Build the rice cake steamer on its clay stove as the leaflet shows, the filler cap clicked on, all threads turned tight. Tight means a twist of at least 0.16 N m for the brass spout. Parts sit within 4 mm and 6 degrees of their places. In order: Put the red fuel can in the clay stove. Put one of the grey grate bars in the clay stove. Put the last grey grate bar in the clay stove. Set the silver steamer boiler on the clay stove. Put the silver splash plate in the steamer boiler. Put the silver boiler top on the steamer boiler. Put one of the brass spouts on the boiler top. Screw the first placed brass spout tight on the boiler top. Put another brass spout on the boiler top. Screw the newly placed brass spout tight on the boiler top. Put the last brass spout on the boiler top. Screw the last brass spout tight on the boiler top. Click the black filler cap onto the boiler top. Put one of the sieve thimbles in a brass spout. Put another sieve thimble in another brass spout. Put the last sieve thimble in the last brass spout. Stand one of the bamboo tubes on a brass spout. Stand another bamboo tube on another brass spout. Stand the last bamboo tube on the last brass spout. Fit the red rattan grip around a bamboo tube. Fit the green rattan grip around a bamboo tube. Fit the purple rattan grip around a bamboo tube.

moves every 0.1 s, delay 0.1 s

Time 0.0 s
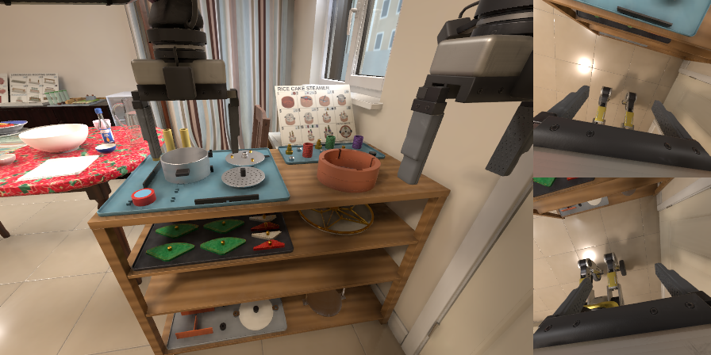C528 R553528304500600500599500516110e607488258 L472532331500600500599500516110e426490277 E490528

hold
L499499499500496500500
L498497498500489500500
L491499492500480500500
L483504484500474500500
L473511476500472500500
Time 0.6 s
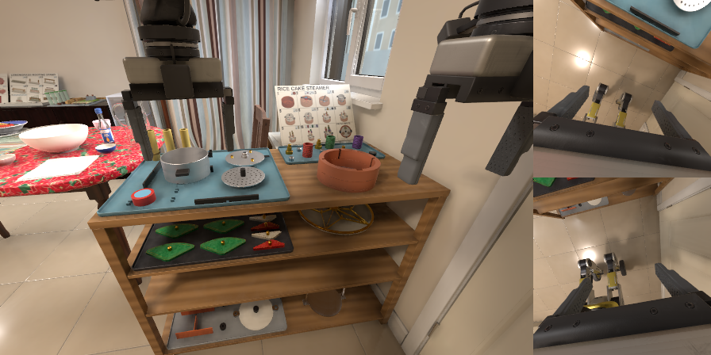C528 R553529304500600500599500516110e607488258 L469532328500600500593500537110e424489275 E490528

L466518469500472500500e460494470
L464523466500472500500e460496467
L465523467500471500500e463499468
L466523468499470500500e467502469
L467522469499469500500e469506469
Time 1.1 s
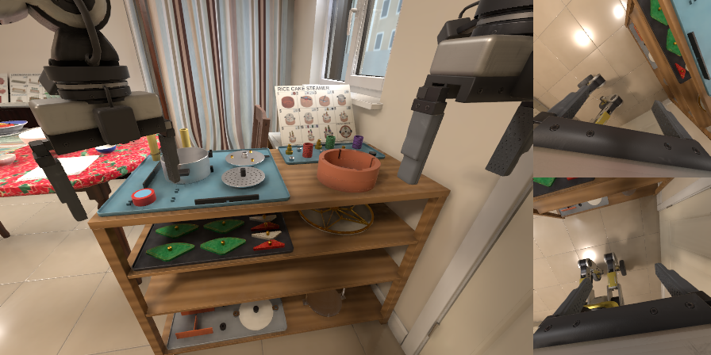C528 R553529304500600500599500516110e607488258 L450544311500600500557500582110e401487257 E490528

L467523468500470500500e465516471
L466523468500472500500e462526473
L466523468499473500500e463532473
L467523470499473500500e466535472
L475517477499476500500e477527477
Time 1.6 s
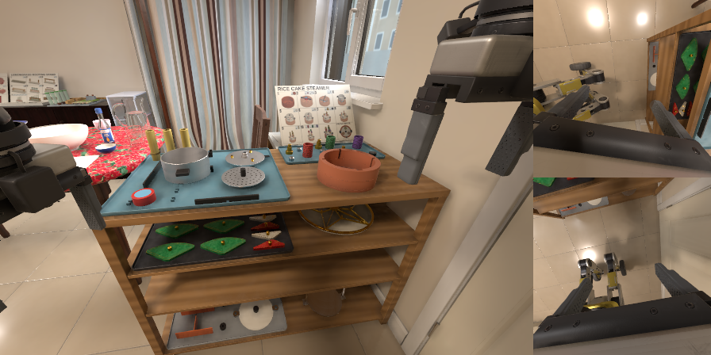C528 R553528304500600500599500516110e607488258 L431556294500600500507500600110e382501241 E490528

L487509487500481501500e488516488
L495503496500489501500
hold
L500500500499499500500
hold
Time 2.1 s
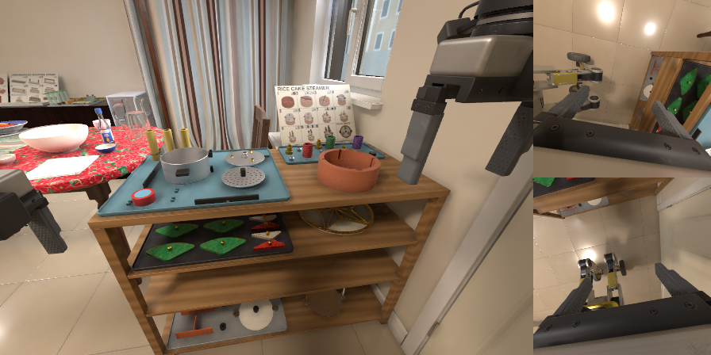C528 R553529304500600500599500516110e607488258 L428558291500600500488500599110e378505238 E490528

hold
R500498500 L500498500
R500493500e500493500 L500493500e500494500
R500486500e500485500 L500486500e500486500
R500480500e500480500 L500480500e500480500
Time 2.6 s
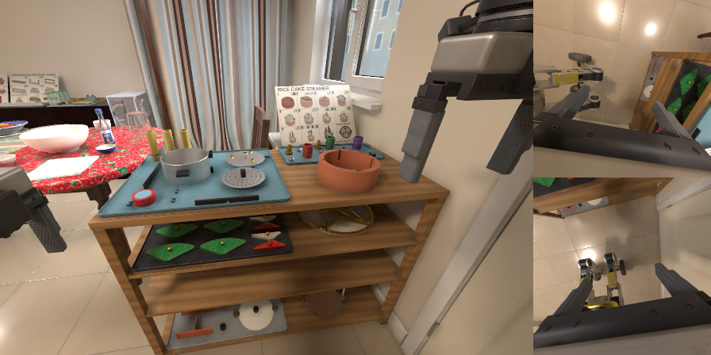C528 R553528304500600500599500516110e607489258 L428558290500600500488500599110e378506238 E490528

R500475500e499478500 L500475500e500478499
R500475500e499478500 L500475500e500478499
R500477500e499478500 L500477500e500479500
R500479500e500479500 L500479500e500479500
R500479500e500479500 L500479500e500479500
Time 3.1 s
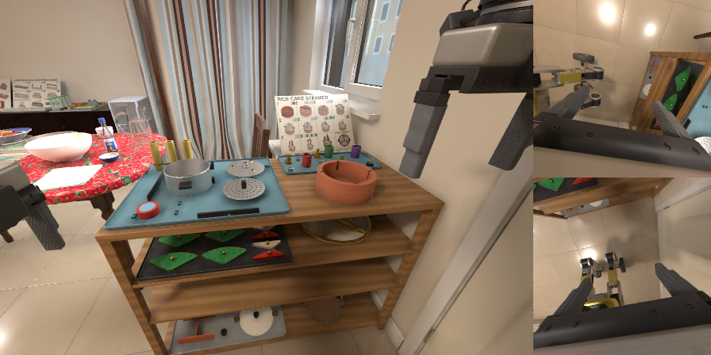C528 R553527304500600500599500516110e606488258 L428557290500600500488500599110e379505238 E490528

R500480500e500479500 L500480500e500480500
R500481500e500480500 L500481500e500480500
R500480500e500480500 L500480500e500480500
R500480500e500480500 L500480500e500480500
R500480500e500480500 L500480500e500480500
